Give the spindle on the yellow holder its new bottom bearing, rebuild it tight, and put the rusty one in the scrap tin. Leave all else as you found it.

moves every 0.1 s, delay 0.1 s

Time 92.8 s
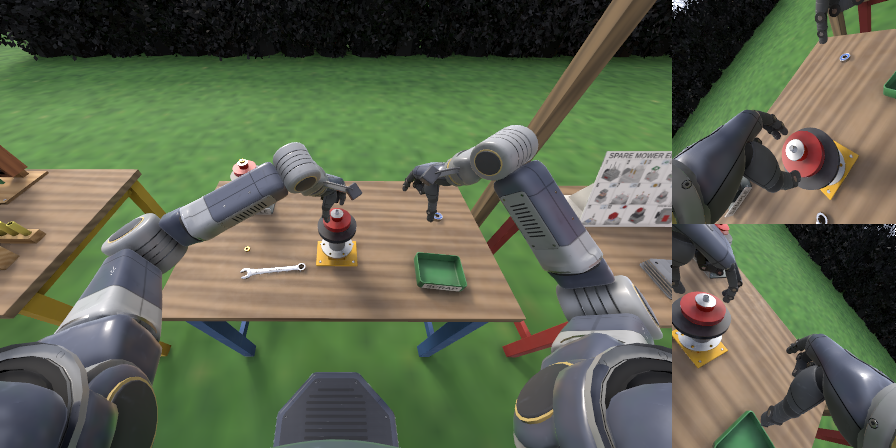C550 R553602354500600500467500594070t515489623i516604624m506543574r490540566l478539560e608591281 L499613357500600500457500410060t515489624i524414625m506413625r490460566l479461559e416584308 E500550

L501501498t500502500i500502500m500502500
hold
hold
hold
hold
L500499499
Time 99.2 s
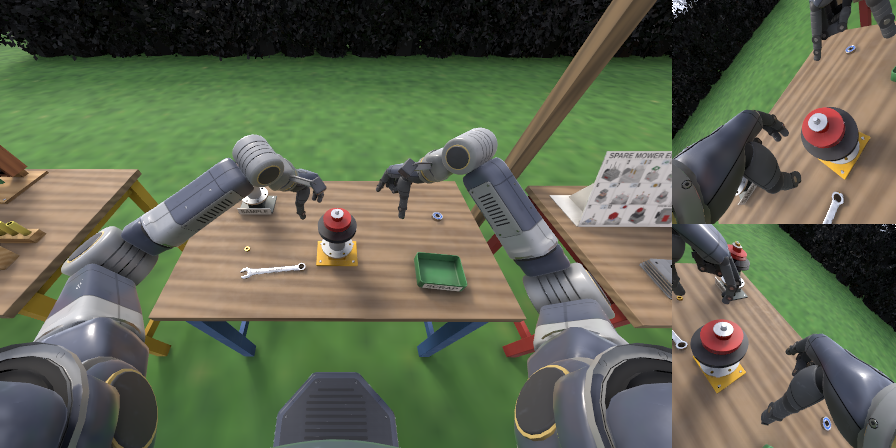C550 R537606360486599494458500591067t515491624i516602625m506543574r490540566l478539560e600595289 L483609358500600500455500411058t515490624i524417625m506417625r490460566l479461559e405584301 E500550

L510500500
L509500500
L510500500
L510500500
L510500500
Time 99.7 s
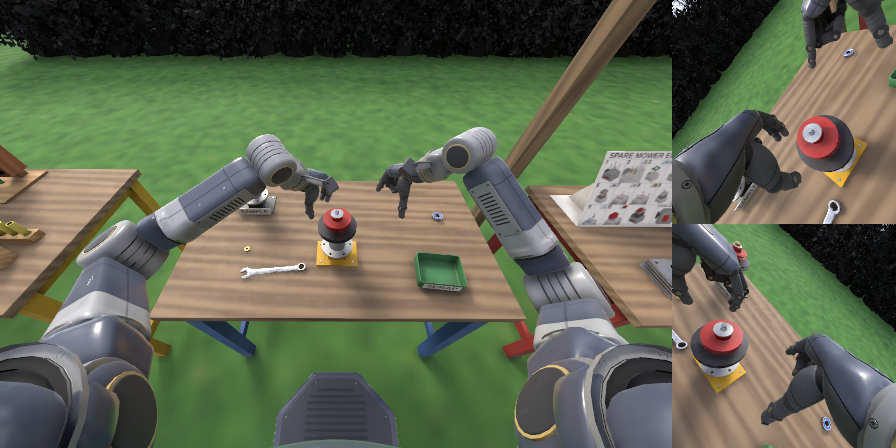C550 R537606360486599493459500591067t515491624i516602625m506543574r490540566l478539560e600595289 L489609359500600500455500411058t515490624i524417625m506417625r490460566l479461559e409584304 E500550

L510501500
L510501499
L510502498
L511503498
L513505496e508499505
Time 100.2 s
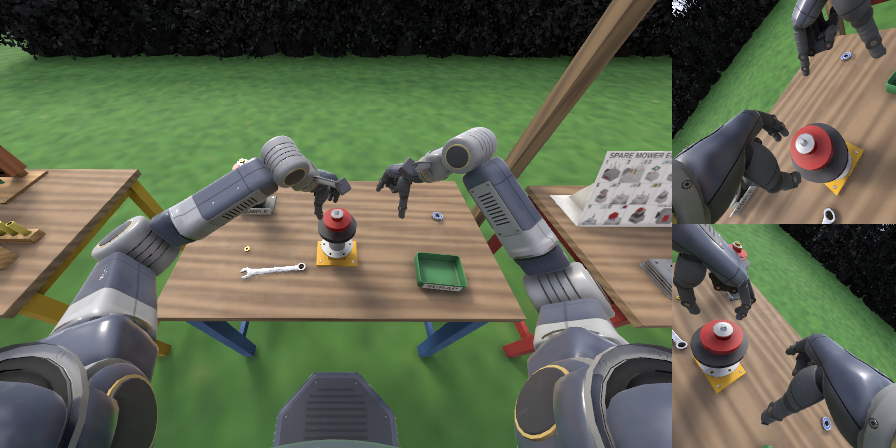C550 R537606360486599493459500591067t515491624i516602625m506543574r490540566l478539560e599595289 L494610359500600500455500411058t515490624i524417625m506417625r490460566l479461559e413584306 E500550

L513507494
L512507494
L510506494
L505504496
hold
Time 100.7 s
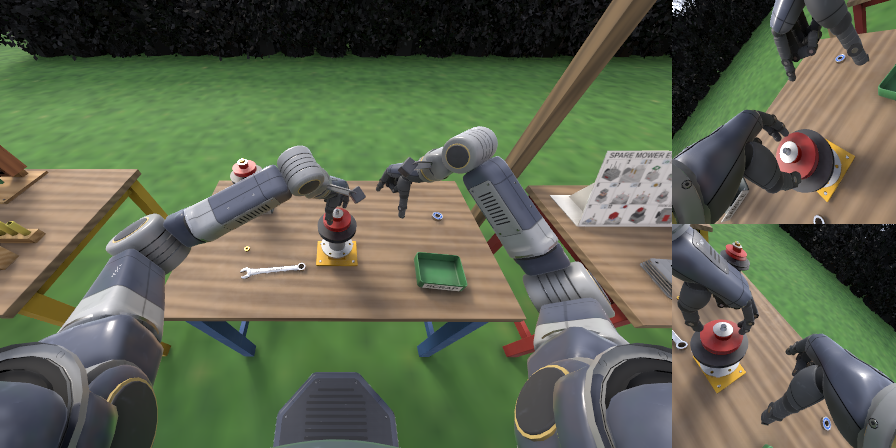C550 R537606360486599493459500591067t515491624i516602625m506543574r490540566l478539560e599595289 L501614357500600500455500411058t515490624i524417625m506417625r490460566l479461559e417584308 E500550

L499499499
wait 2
L500500499t500497500i500502500m500501500
Lt500488500i500510500m500510500
Lt500487500i500512500m500512500
Lt500489500i500512500m500512500
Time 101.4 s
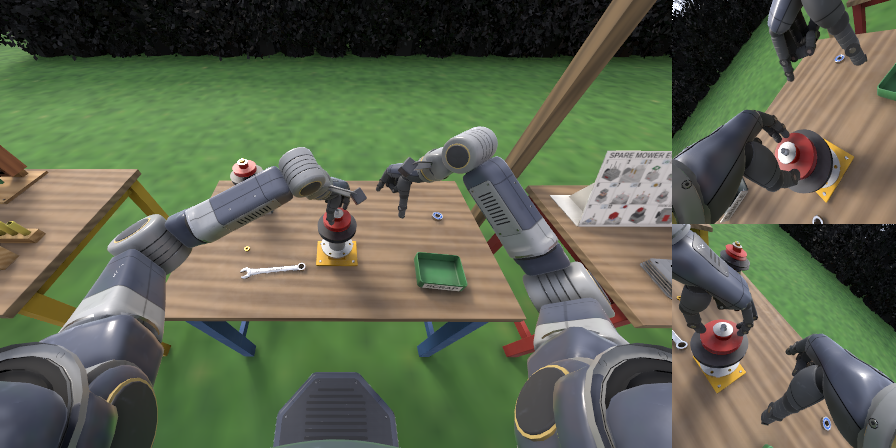C550 R537606360486599493459500591067t515491624i516602625m506543574r490540566l478539560e599595289 L501614357500600500455500411046t515484625i524423626m506422625r490460566l479461559e417584308 E500550

Lt500490500i500513500m500512500
Lt500490500i500513500m500512500
Lt500498499i499503499m500502499
Lt501489497i498505498m500504497r500500498l500500498
Lt502480493i498508496m500508495r500500497l501500497
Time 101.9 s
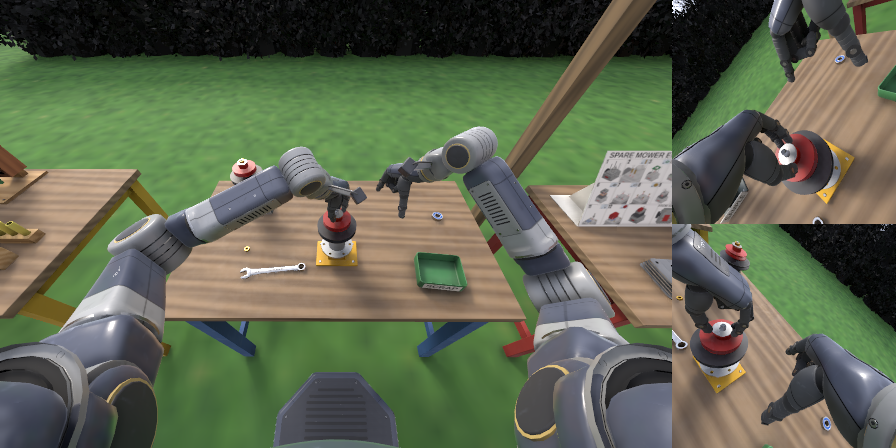C550 R537606360486599493459500591067t515491624i516602625m506543574r490540566l478539560e599595289 L501614357500600500455500411030t515477625i524432626m506431626r490460566l479461559e417584308 E500550

Lt502481494
Lt502487497i499508498m499508498r500500497l501499497
Lm499508497r500500497
Ll500500498
Lt501487497r500500497l500500498
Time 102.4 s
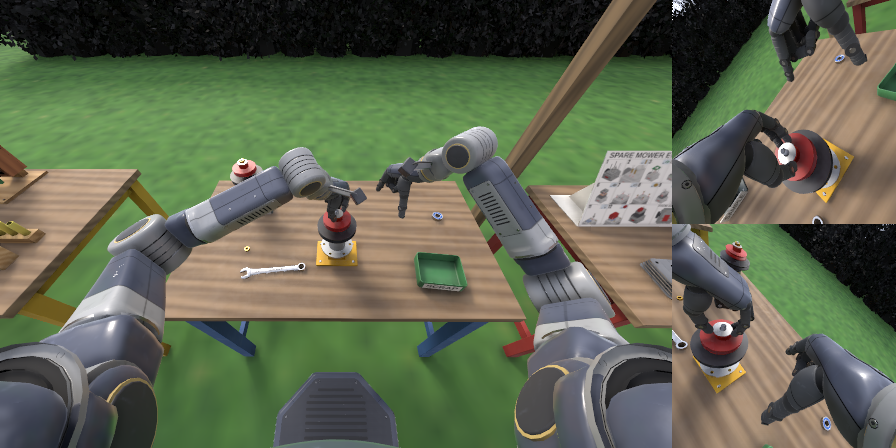C550 R537606360486599493458500591067t515491624i516602625m506543574r490540566l478539560e599595289 L501614357500600500455500411029t516475624i524432626m506431625r490460561l479460555e417585308 E500550

Lt501486496l500500498
Lt501483495i499510497m500509497r500499497l500499498
L499498499t501480494i498511497m500510497l500499498
L499492499t500487497i499508498m500507498r500499498
L500485499l500499499
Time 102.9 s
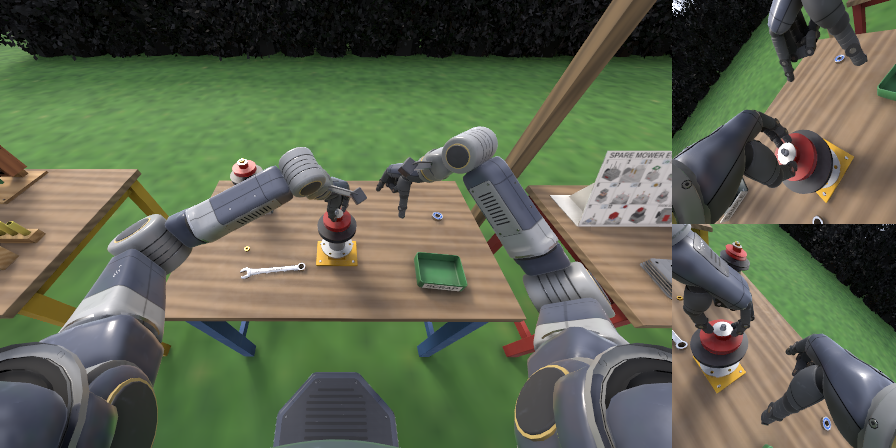C550 R537606360486599493459500591067t515491624i516602625m506543574r490540566l478539560e599595289 L501614357500600500455500411028t516474624i524432625m506431625r490459558l478459552e417584308 E500550

L500480499r499499499l500499499
R498500500 L498477499
R490502508 L495477499r499499499e497486503
R480505515 L489481499
R469508513e484495517 L476492500500501500500
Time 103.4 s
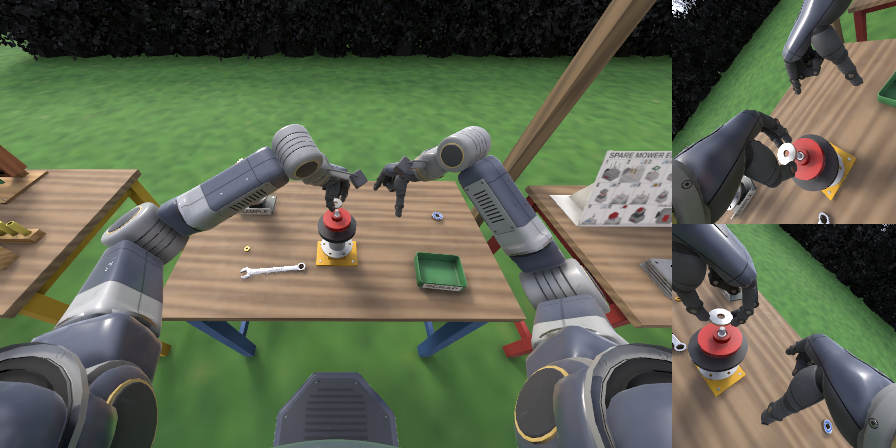C550 R534607363486599493458500591067t515491624i516602625m506543574r490540566l478539560e598594291 L500603357500600500455500411028t515475624i524432625m506431625r490458556l478458551e417579310 E500550

R462511507e482498516 L463503501
R461511497e483503512 L455511501500501500500
R463511488e484506508 L452516501500501500500
R466511484e486507505 L452517501500501500500
R469511484e486506504 L453516501500501500500
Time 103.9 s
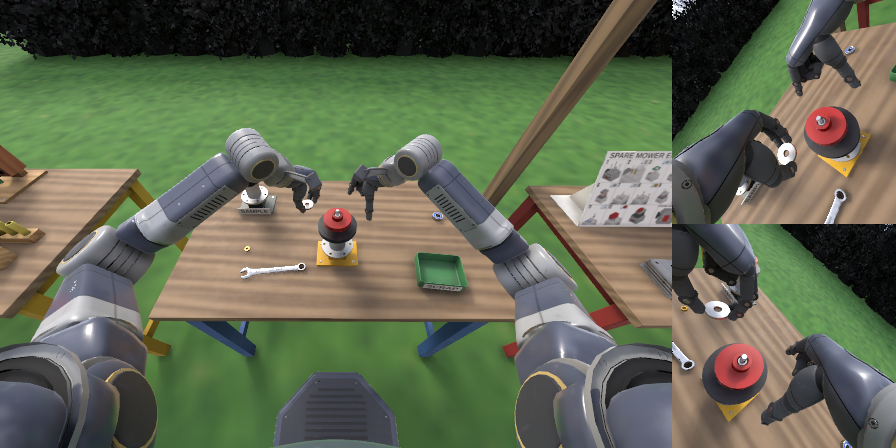C550 R515613363486599493458500591067t515491624i516602625m506543574r490540566l478539560e590594297 L479607358500600500454500411028t515475624i524432625m506431625r489458556l478458551e404583300 E500550

R475511487e488506503 L453517501500502500500
R480510490 L453517502
R483509492 L452517502
R486508493 L453517502500501500500
R493505495 L453517502e488508474
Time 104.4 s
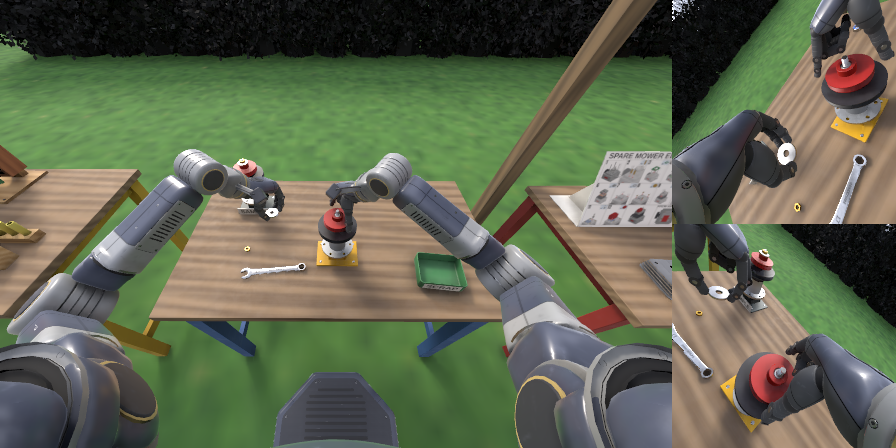C550 R503619358486599493458500591067t515491624i516602625m506543574r490540566l478539560e584598299 L452617360500600500452500412028t515475624i524432625m506431625r489458556l478458551e392592283 E500550

L454518501500501501500e490506477
L455521501500502501500e494508479
R501499499 L458525501e498510482
L464532501500501500500e501512484
L472538501t502487497r500499500e504514488
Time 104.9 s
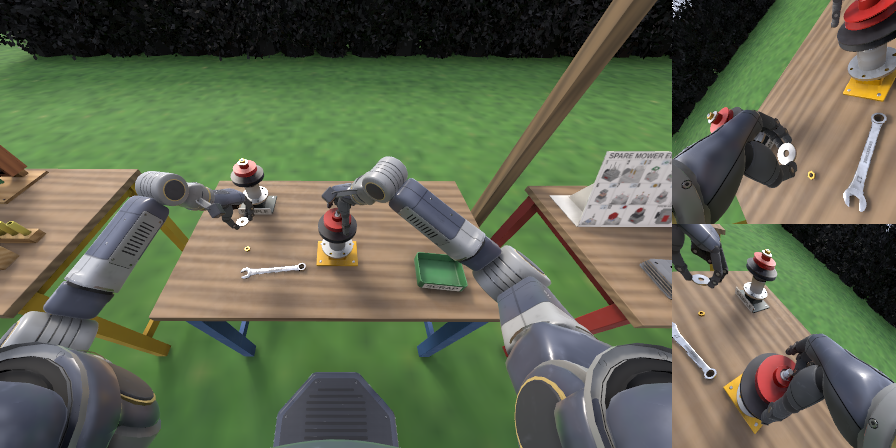C550 R501620357486599494459500591067t515491624i516602625m506543574r490540566l478539560e583598299 L428629361500600500449500414028t515475624i524432625m506431625r489458556l478458551e388597270 E500550

L484542500t502485496i498508498m500508497e508516491
L494542499t502487497e510516494
L500533499t501484496i498509498
L501522499t501482495i499510497m500509497
L502511499t501484496i499509498m500508498
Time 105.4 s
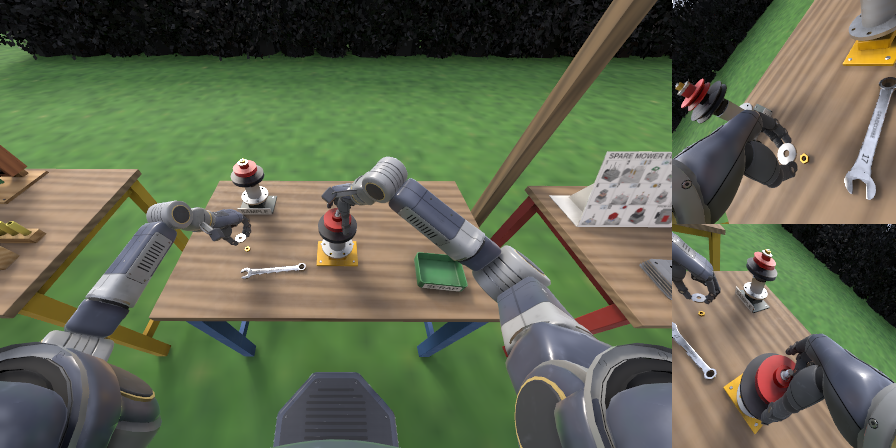C550 R501620357486599494459500591067t515491624i516602625m506543574r490540566l478539560e583598299 L421650361500600500449500414028t515475624i523432625m506431625r490457556l478458551e391605265 E500550

Lt501487497i499507498m500507498
hold
hold
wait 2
R502499499 L502498499
hold
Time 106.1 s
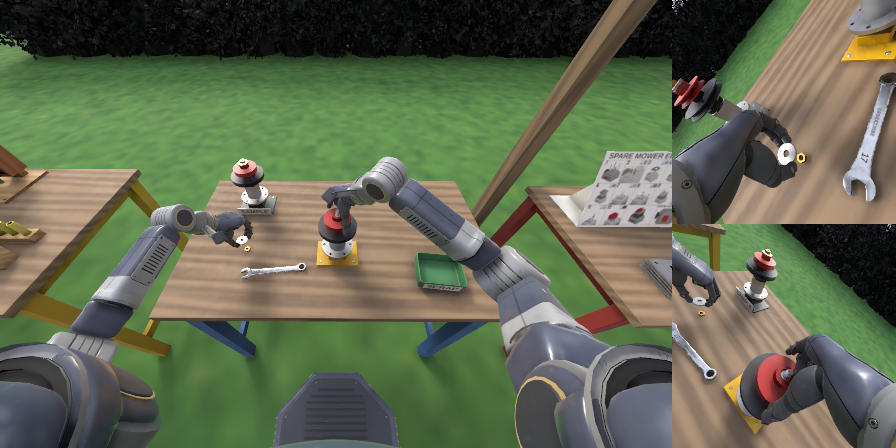C550 R501620357486599494459500591067t515491624i516602625m506543574r490540566l478539560e583598299 L422652362500600500449500414028t515475624i524432625m506431625r490457556l478458551e392606264 E500550

R502499499 L501498499
hold
hold
R501500499t500505500i500496500 L501508499
R501501499t500513500i500488500 L501517499
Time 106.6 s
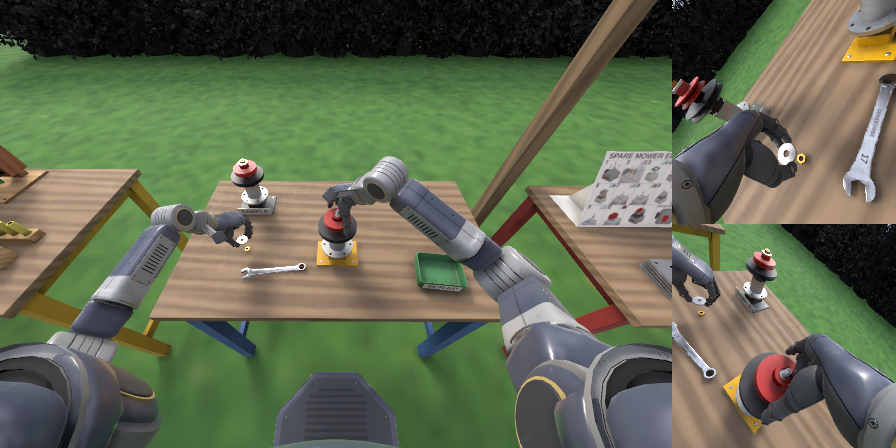C550 R502620357486599494459500591067t515491624i516602625m506543574r490540566l478539560e583599299 L422652362500600500449500414028t515475624i524432625m506431625r490457556l478458551e392606264 E500550

Rt500512500 L502520499
Rt500511500 L501518500
Rt500505501i500501501 L501514499
Rt500514501i500490502m500500498r500500498l501500498 L500509499
Rt501524499i501478501m500500497r500500497 L501506499
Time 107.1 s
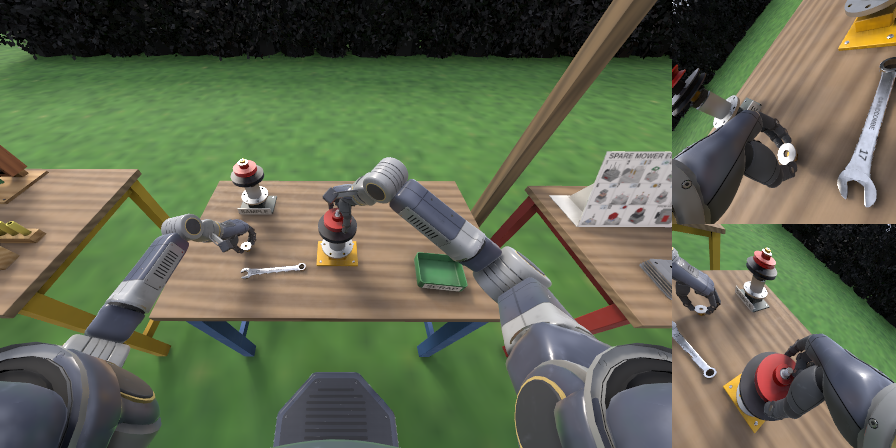C550 R502621357486599493458500591052t515502624i515594626m506543574r490540566l478539560e583599299 L422662362500600500449500414028t515475624i524432625m506431625r490457556l478458551e395610264 E500550

R500499499t501526499i501474500m500500497l501500497 L501506499
Rt501527498i501474499m500500497r500500497
Rm500500497r500500497l500500497
Rm500500497
Rm501500497r500500497l500500498
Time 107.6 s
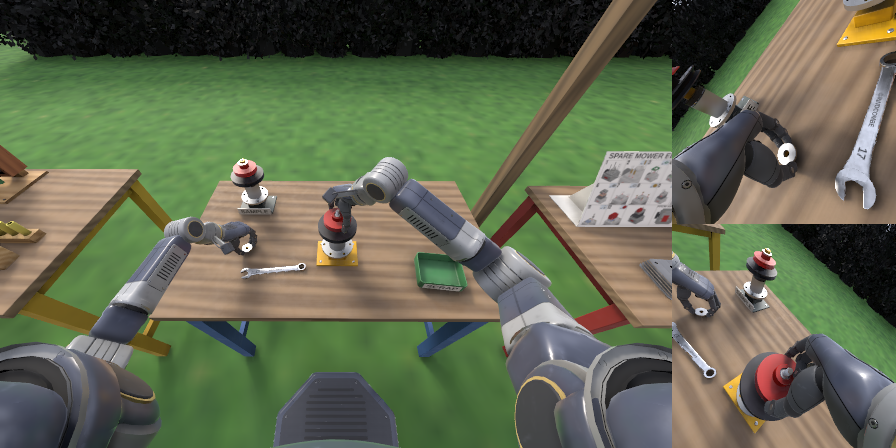C550 R502620357486599493459500591049t515503625i515591626m506543569r491540561l479540556e583599299 L422664362500600500449500414028t515475624i524432625m506431625r490457556l478458551e396611264 E500550

Rm501500497l500501498
Rm500500497r499500497l500501498
hold
Rm500501498r500501498l500501498
R501498499 Lt500490498i499505499m500505498
R501492499 Lt500496500i500502500m500502500
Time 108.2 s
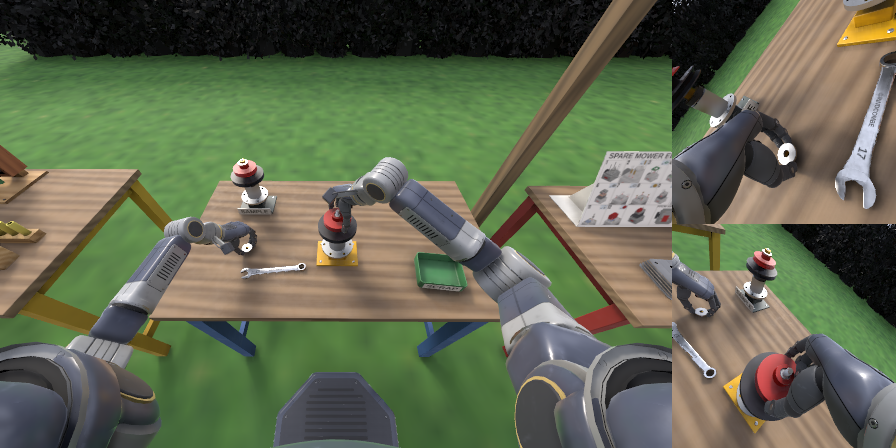C550 R502620357486599493459500591050t515503625i515591626m506544564r490541557l478541552e583599299 L422664362500600500449500414029t515475624i523432625m506431625r490457556l478458551e396611264 E500550

R501483499m500501498r499501499l500501499 Lt500501500i500499500m500499500
R501470499 Lt500502500i500498500m500498500
R502461499e500477514 L500497499t500503500i500497500m500497500
R510461503t500527498r500502499 L501485499t500504500i500496500m500496500e494493503
R521468507 L503472500t500509500i500489500m500490500r500502503l500502504e491489504
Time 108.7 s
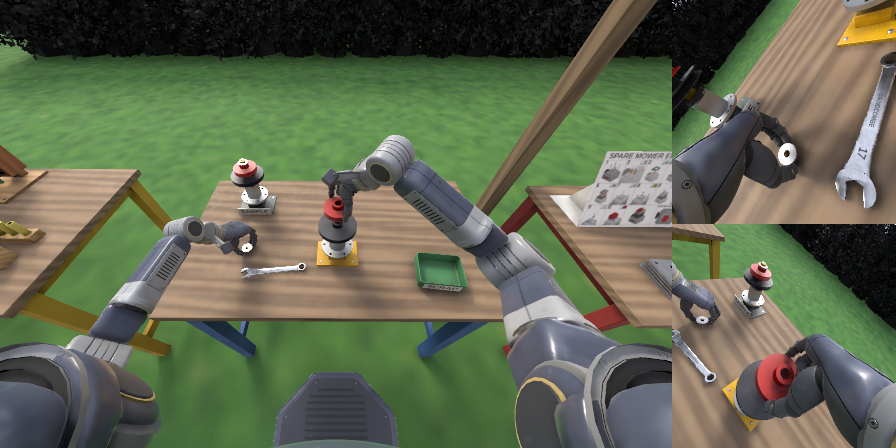C550 R502607357486599494458500591050t515503625i515591626m507545562r490542556l478542551e583593303 L422663362500600500449500414035t515479624i524429625m506428625r490457556l478458551e396610264 E500550

R535484512 L512465501499499497500r500503504l500501503e492488509
R544500516 L524463503497499494500t500506500r500502506l501502506
R548510518 L533464505495499492500l501500503
R547514517 L538467506495498491500l500500503
R541523515 L539468506495498490500r500500502l500500502
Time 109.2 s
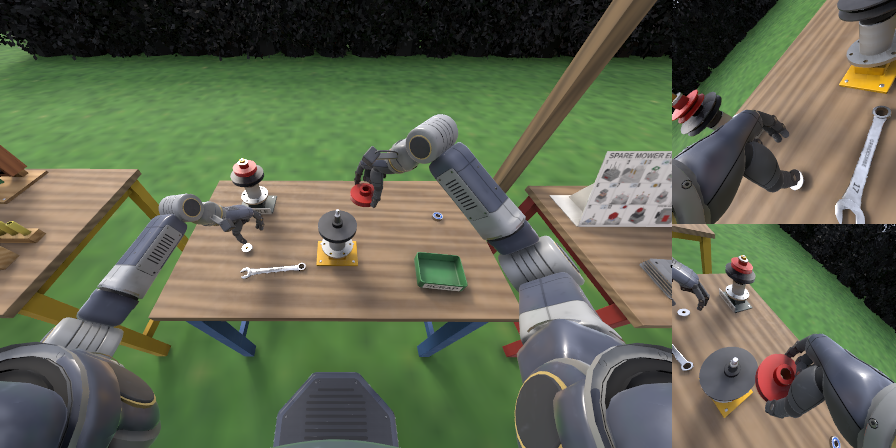C550 R523604366486599493458500591050t514503625i515591626m507545562r490543555l478542551e591590299 L433644364509599495451500413053t515487625i524419625m506419625r490460562l478460557e393604269 E500550

R533533512e510516482 L539468506495498490500r500500502e505488525
R523542508e505518482 L539469506495498490500r500500502e506487525
R516546504e500521483 L539469506495498489500r500500502l501500501e508488525
R508549502e496523484 L539469506495498489500
R503550500e493522485 L538469506495498490500
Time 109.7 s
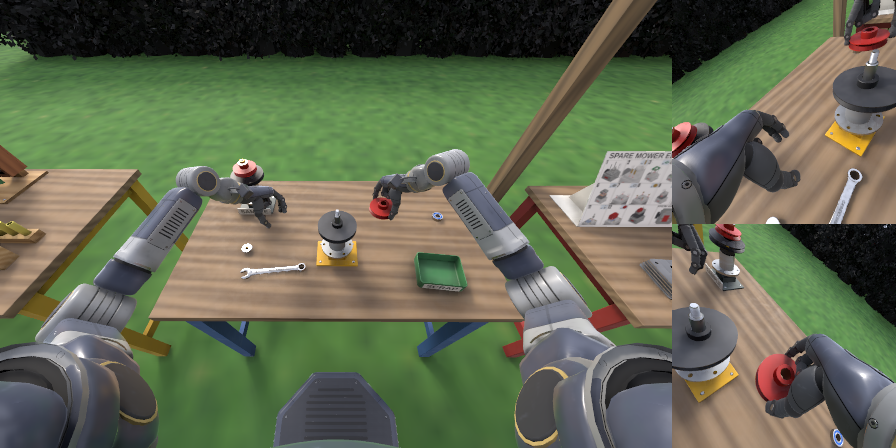C550 R537626371486599493458500591050t514504625i515591626m507545562r490543555l478542551e595600289 L455627367528595486454501411054t515488624i524419625m506419625r490460565l478460559e396599281 E500550

R501550499e492520486 L537470506495499491500l500501501
R500549499e491518488 L535472505495499491500
R500548499e490516490 L527478503497498493500
R500544498e490514492 L517486501498499495500
R500534498e492510495 L507493500
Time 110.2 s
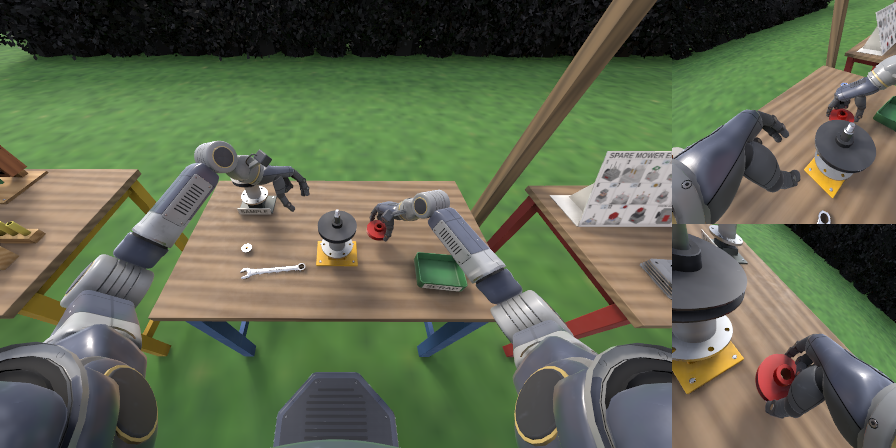C550 R537654371486599493458500591050t514504625i515591626m507545562r490543555l478542551e590611282 L473613370542588480457500410054t515488624i524419625m506419625r490460566l478461560e401593292 E500550

R499523499e494506498
R500515499t503526498e496503499
R500510499e497501500
R500504499
hold
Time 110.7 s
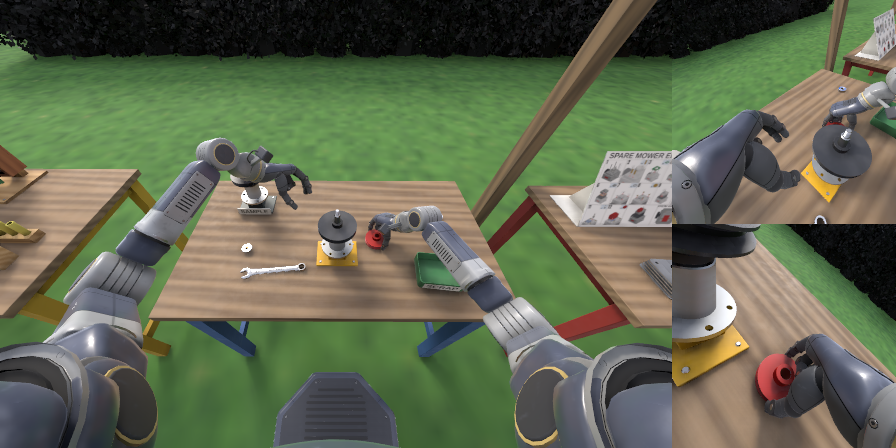C550 R537664371486599494458500591050t516503625i515591626m507545562r490543555l478542551e588614280 L475612370544587479457500410054t515488624i524419625m506419625r490460566l478461560e402593294 E500550

hold
hold
Rt500526498
hold
hold
L500500499
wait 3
Lt501501500i500498500m500501500
Lt500506501i498492501m499510497
Lt500514501i495484501m499529479
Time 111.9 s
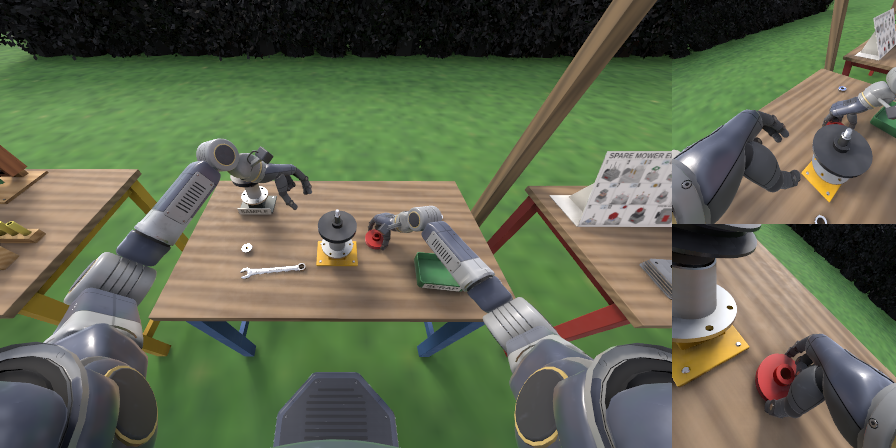C550 R537664371486599493458500591050t515504625i515592626m507545562r490543555l478542551e588614280 L474613370544587479457500410054t515488625i524418625m506420625r490460566l478461560e402593294 E500550

Lt500520499i494480499m500535460
Lt501518497i494484497m500524457
Lt500511498m501507474
Li498497499m501501489
Lm500501495
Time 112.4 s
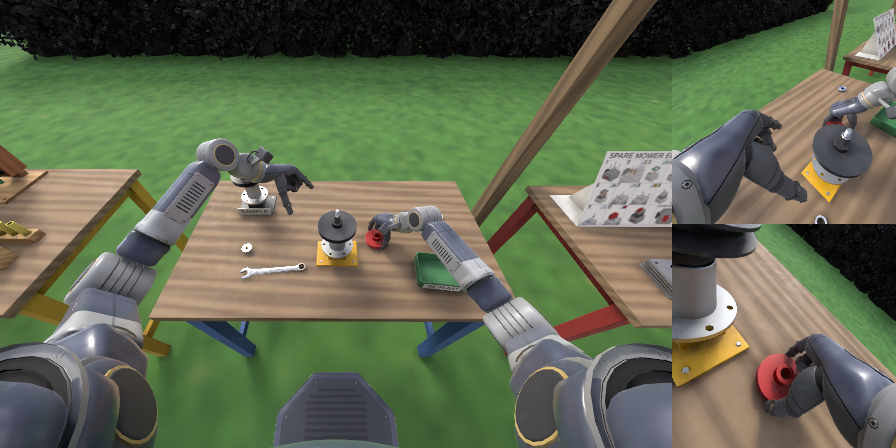C550 R537664371486599493458500591050t515504625i515592626m507545562r490543555l478542551e588614280 L474613370544587479457500410072t515512623i516395624m506456578r490460566l478461560e402593294 E500550

Lm500501497
L506501496t500492501i499508501
L516505491t500484502i499511502
L525508486t500485501i500513501
L531509484t500488500i500513500
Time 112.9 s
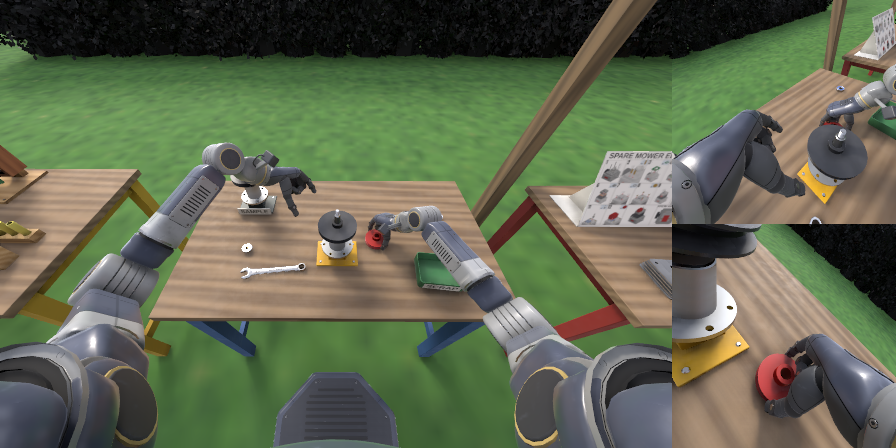C550 R537664371486599493458500591050t515504625i515592626m507545562r490543555l478542551e588614280 L479614368544587479456500410056t515501625i515404625m506456575r490460566l478461560e403594293 E500550

L533510484t500490500i500511500
Rt499526498i502474499 L531510484t500494500i500505500
L527510486t500495500i500505500e508505502
L521510489t500495500i500506500m500500499l501500499e506504502
R500500499 L517509491t500499500i500503500m500500499l501500500e506505501
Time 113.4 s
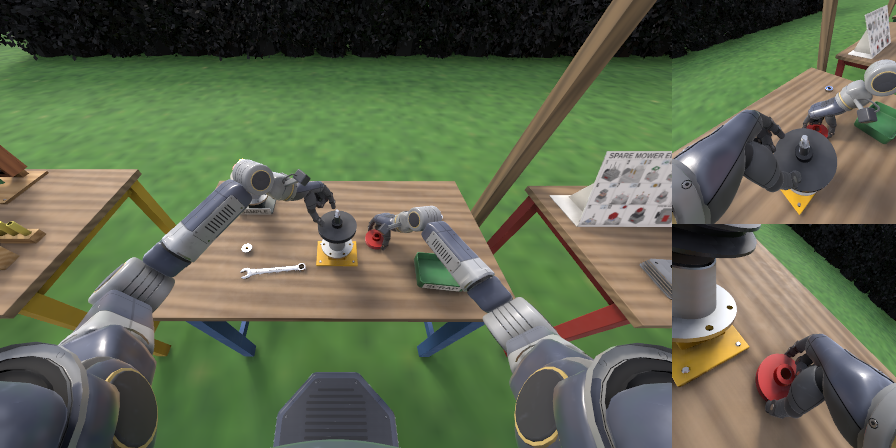C550 R537665371486599493459500591050t514504625i516592626m507545562r490543555l478542551e587614280 L495620360544587479457500410037t515489625i515417625m506456574r490460566l478461560e407599294 E500550

L515509491t500495500i500506500l500500499e506505501
L511506494t500501500i500499500m500500501l500499500
Rt502525498 Lm500500501
L501500499
hold
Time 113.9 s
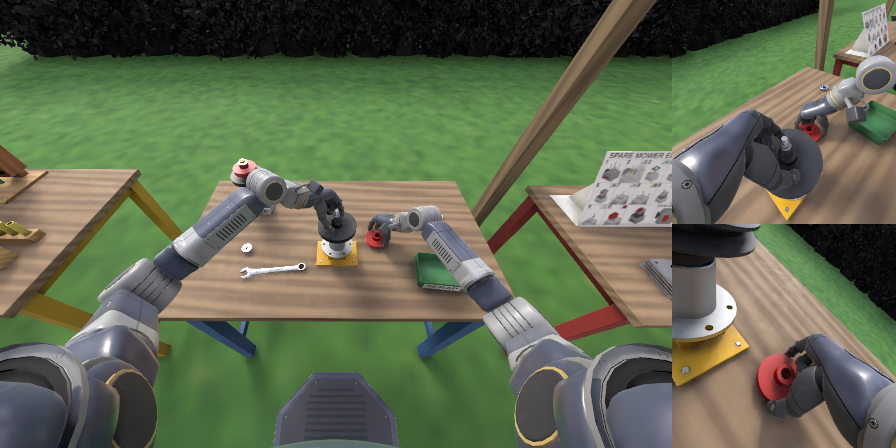C550 R537664371486599493458500591050t513504624i516592626m507545562r490543555l478542551e587614280 L500623357544587479456500410034t515487625i515419625m506456575r490460566l479460559e410600294 E500550

Ll500501500
Rt501513500i500487500 L499500499t500495500i500505500
Rt499500500i500501500
Rt500499500i500502500 L499501499i500505500
R500500499t500497500i500502501 Lt500496500i500505500
R500495499t500497500i500502500 Lt500496500i500505500
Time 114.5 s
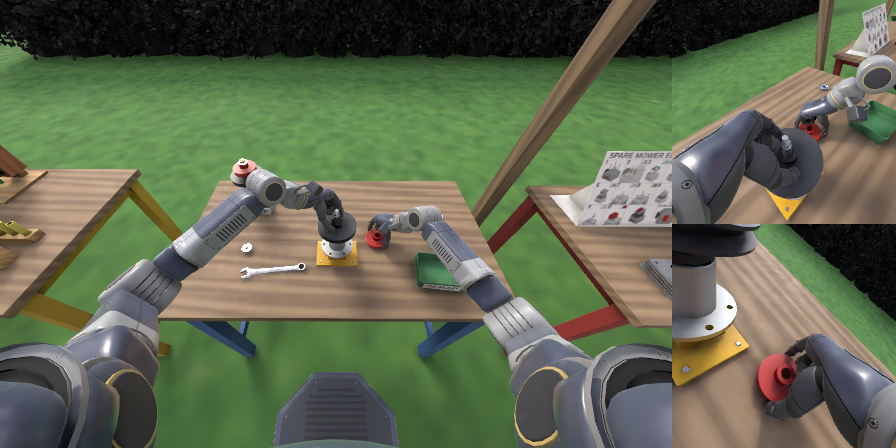C550 R537664371486599493458500591053t513502624i516594626m507545562r490543555l478542551e587614280 L500624358544587479457500410028t515483625i515424625m506456575r490460566l478461559e410601294 E500550

R500485499t500492500i500505499m500499503r500499502l500499501 L500499499t500496500i500505500
R500475499t501493500i500506499m500499506r500496503l501498505 Lt500495500i500505500
R500471499i499504499r500499505l500499503 Lt500495500i500505500
R500472499m500500506r500499504l501498505 Lt500495500i500505500
R500477499m500500506r500500506l501499504 Lt500495500i500503500
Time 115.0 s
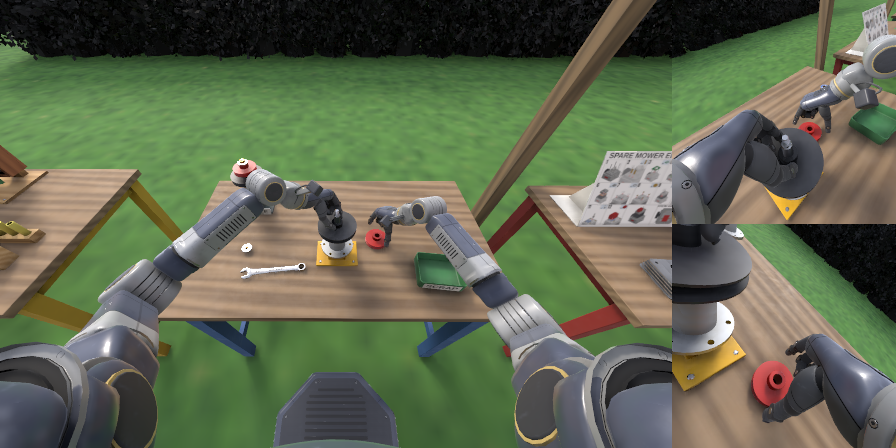C550 R537654371486599494458500591064t514493624i515600625m507544568r490541560l478541554e589613281 L500624358544587479457500410017t515476625i515431626m506457574r490460566l478461559e410601294 E500550

R499486499 Lt500499499
Rm500500503r500500504 Lt501487496i502514496m500500498r500500499l501499499
Rl500500502 Lt502475492i504526491m500500497r500500497l501499497
R500499499 Lt503466487i505534485m500500497
Li505532486m500500497r500500497l501500497
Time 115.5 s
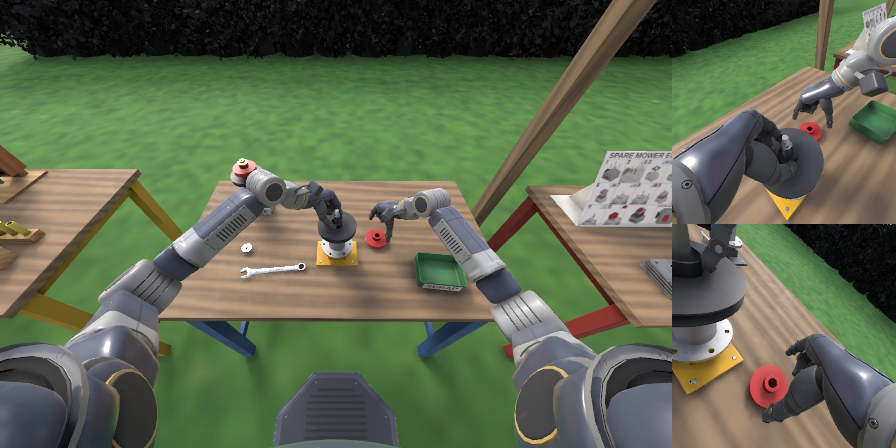C550 R537649371486599493459500591064t514493624i515600625m507544574r490540566l479539559e590611282 L500624357544587479457500410014t515474624i516433625m506456572r490460564l479460558e410601294 E500550

Lt504467487i504532486m500500497r500500497l501500498
Lm500500497l500500498
Lm500500497r500500497l500500498
hold
R499500499 Lt506468487m500500497r500499497l500499498
hold
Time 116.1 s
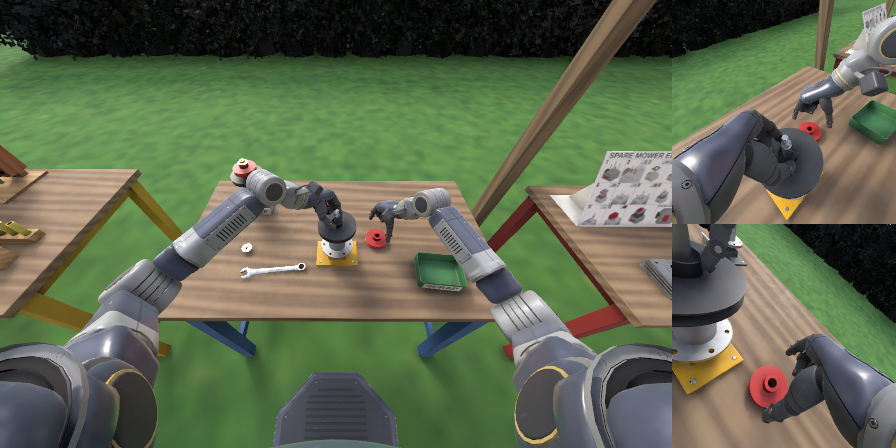C550 R537649371486599493458500591064t514493624i515600625m507544574r490540566l479539560e590611282 L500624357544587479456500410013t514473624i516433625m506456567r490460559l479460554e410601294 E500550

Lm500500497r500499498l500499498
hold
hold
Rt500509500i500491500 L500491498m500499499r500499499l500499499
Rt500513500i500487500 L500482499
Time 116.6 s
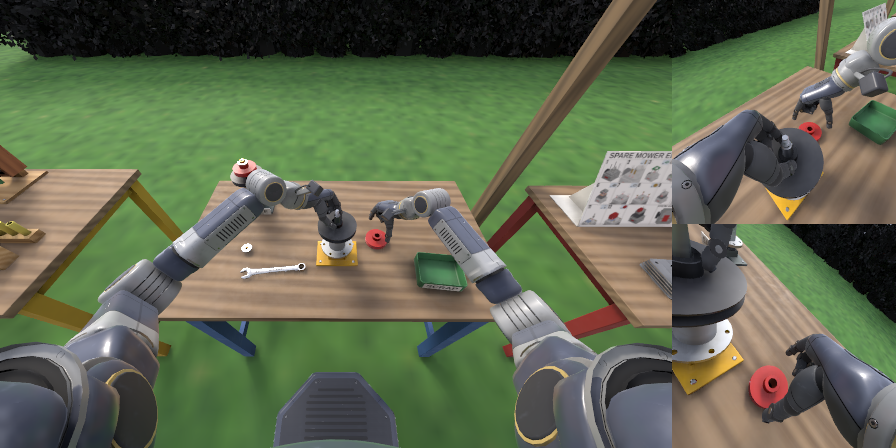C550 R537649371486599493458500591064t514493624i515600625m507544574r490540566l479539560e590611282 L500624357544587479457500410013t515473624i516433625m506456564r490459557l478459551e410601294 E500550

Rt500512500i500489500 L500470499
R499496499500500501500t500511500i500489500 L499460499r499499499
R496484498498500505500t500512500i500489500e503493505 L499455499e498476514
R492471497496500510500t501509500i501492500r500500499l500500499e504490509 L497458503500499500500e499475514
R490461497493500514500t500501500i500498500r500499500l501500500 L491469515500496500500e500480511
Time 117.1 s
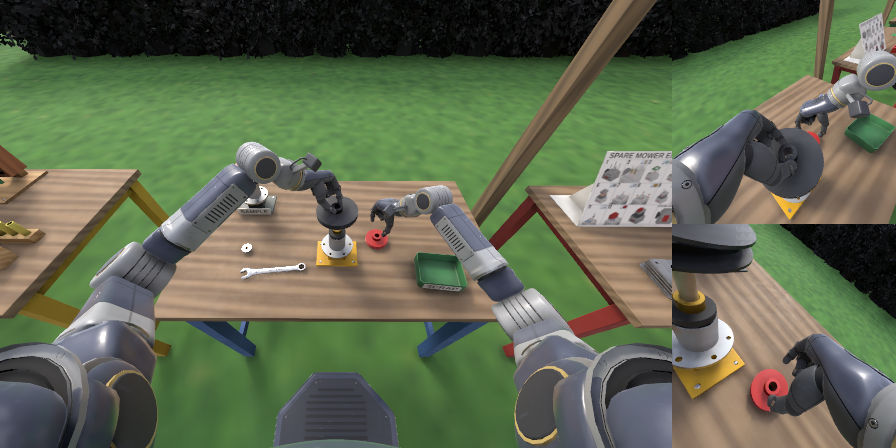C550 R536645371481598491459500591034t515513625i515580625m507544574r490540566l479539560e591610282 L500606358544588479457500410013t515473624i515433625m506455563r490458556l478458551e409593299 E500550

R488456497492500516500t500502500i500498500 L484481529500492500500e502485509
R485459496492500517500t501508499i501490499r500500499l500500499 L479493538500489500500e503490507
R481467493493500516500t502522496i503477495m500500497r500500497l500500497 L477503542500488500500e504495505
R474478489495500511500t500503500i500497500m499500500r500501500l500499500 L477509542500488500500e506497505
R467488485498500505500t499493501i498509501m500500501l500500501 L478512540501488500500e507498505
